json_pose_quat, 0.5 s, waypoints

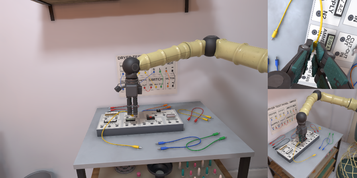R 752 25 126, 3 3 -100, 65 -76 0, 10. Camera 176 597 499, 66 -68 -30, -73 -68 -6
{"arm": {"position": [0.752, 0.025, 0.126], "rotation": [0.008, -0.937, -0.349, -0.019], "gripper": 0.010}}

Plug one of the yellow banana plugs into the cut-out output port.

{"arm": {"position": [0.810, -0.023, 0.124], "rotation": [0.095, -0.899, -0.359, -0.230], "gripper": 0.000}}
